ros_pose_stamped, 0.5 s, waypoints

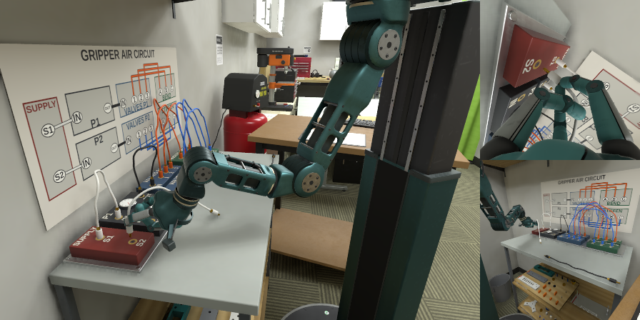R 650 -63 958, 80 -43 -43, 38 -20 90, 15, tips 0 29 106, 8 5 149, -8 4 149. Base. Camera 588 579 1350, -29 -89 -36, -95 31 0
pose: {position: {x: 0.6498, y: -0.0631, z: 0.9583}, orientation: {x: 0.725, y: 0.434, z: 0.274, w: 0.459}}
gripper: {position: 0.0150}
thumb: {thumb_x: 0.0000, thumb_y: 0.0295, thumb_z: 0.1055}
index: {index_x: 0.0078, index_y: 0.0045, index_z: 0.1491}
middle: {middle_x: -0.0078, middle_y: 0.0045, middle_z: 0.1492}
base: {forward: 0.0000, left: 0.0000, turn_left: 0.000}

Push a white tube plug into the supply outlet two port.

pose: {position: {x: 0.6486, y: -0.0622, z: 0.9550}, orientation: {x: 0.731, y: 0.437, z: 0.269, w: 0.450}}
gripper: {position: 0.0173}
thumb: {thumb_x: 0.0000, thumb_y: 0.0294, thumb_z: 0.1056}
index: {index_x: -0.0091, index_y: -0.0054, index_z: 0.1362}
middle: {middle_x: 0.0094, middle_y: -0.0051, middle_z: 0.1367}
